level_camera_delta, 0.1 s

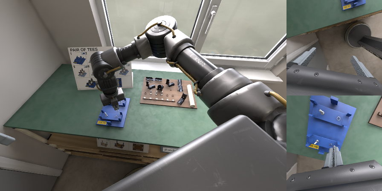R -153 539 355, 0 100 -1, 92 0 40, 4. L -420 317 135, 0 100 0, 82 0 -57, 110. Base. Camera 650, 0 77 63, 100 0 0

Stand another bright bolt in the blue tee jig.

R487520486500500501496 L501500500 B500500500
